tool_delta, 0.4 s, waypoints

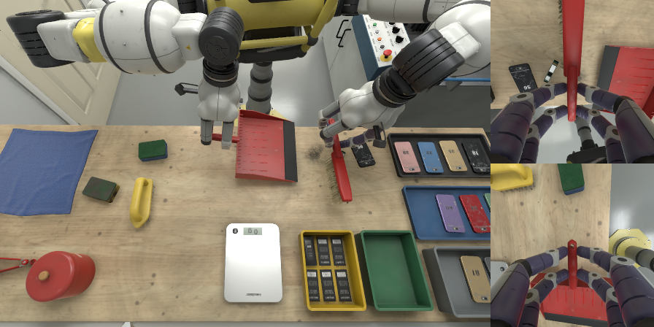R -85 671 403, -12 99 -12, 2 12 99, 15, tips 29 -20 234, 29 21 234, -29 21 234, -29 -20 234. L 298 655 397, -14 98 12, -99 -14 -3, 16, tips 29 20 233, 29 -22 234, -29 -21 234, -29 20 233. Camera 784, 1 91 41, 100 -1 0

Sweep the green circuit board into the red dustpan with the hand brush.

R425483479501507502485t500525489i500463482m500463482r500536483 L493424492508494534485t500479491i500537481m500538481r500466484
